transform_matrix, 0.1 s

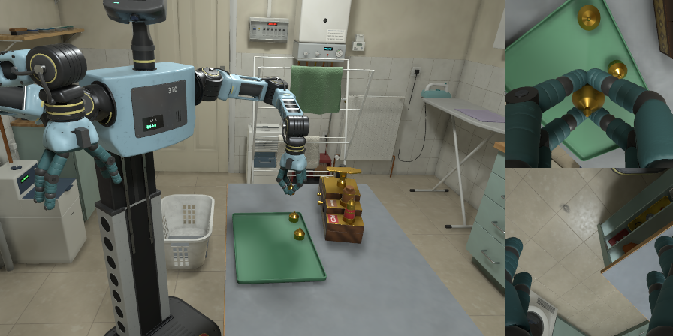R 327 -372 393, 0 0 -100, 0 100 0, 112, tips 19 -66 131, 19 66 131, -19 66 131, -19 -66 131. L 414 278 160, 0 0 -100, 99 17 0, 0, tips 19 5 130, 19 -8 130, -19 -7 130, -19 6 130. Base. Camera 936 -655 707, -54 74 -41, 80 60 4
right matrix: -1.000 0.000 -0.003 0.327 0.000 1.000 0.003 -0.372 0.003 0.003 -1.000 0.393; gripper: 0.112; thumb: 0.019 -0.066 0.131; index: 0.019 0.066 0.131; middle: -0.019 0.066 0.131; ring: -0.019 -0.066 0.131
left matrix: -0.166 0.986 0.001 0.414 0.986 0.166 -0.005 0.278 -0.005 0.000 -1.000 0.160; gripper: 0.000; thumb: 0.019 0.005 0.130; index: 0.019 -0.008 0.130; middle: -0.019 -0.007 0.130; ring: -0.019 0.006 0.130
base: 0.000 0.000 0.000

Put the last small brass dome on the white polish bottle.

right matrix: -1.000 0.000 -0.002 0.327 0.000 1.000 0.001 -0.372 0.002 0.001 -1.000 0.393
left matrix: -0.161 0.987 0.002 0.418 0.987 0.161 -0.003 0.349 -0.003 0.001 -1.000 0.187; thumb: 0.019 -0.002 0.127; index: 0.019 0.003 0.125; middle: -0.019 0.004 0.125; ring: -0.019 -0.006 0.124
